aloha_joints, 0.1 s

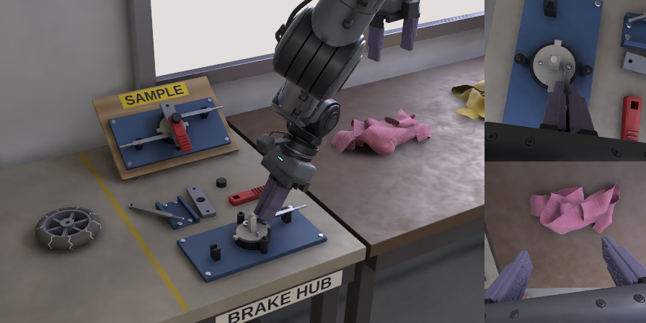R joints 31 -10 -16 57 -36 -89 -141, 552 -25 237, 0 0 -100, 28 -96 0, 94. L joints 8 29 -42 70 -27 -75 -20, 338 359 46, -5 48 -88, 99 11 0, 8. Torso joints 725. Base. Camera -606 781 759, 80 -32 -50, -37 -93 0
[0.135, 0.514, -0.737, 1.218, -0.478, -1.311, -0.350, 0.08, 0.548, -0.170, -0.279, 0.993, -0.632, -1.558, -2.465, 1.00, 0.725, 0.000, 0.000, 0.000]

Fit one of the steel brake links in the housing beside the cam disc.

[0.136, 0.514, -0.739, 1.214, -0.476, -1.308, -0.350, 0.21, 0.548, -0.170, -0.278, 0.994, -0.632, -1.559, -2.465, 1.00, 0.725, 0.000, 0.000, 0.000]
